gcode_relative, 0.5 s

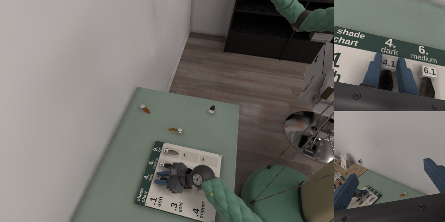R 751 -421 579, 62 78 -9, 76 -63 -14, 110. L 787 346 37, 83 3 -56, 4 -100 0, 25. Base. Camera 647 667 916, 19 -60 -78, -96 -29 -1

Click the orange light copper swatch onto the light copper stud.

T1 G91 G1 X-0.8 Y-0.5 Z0.3
T2 G91 G1 X-0.7 Y-0.3 Z0.9 A0.2 B0.4 C0.1 S42.0
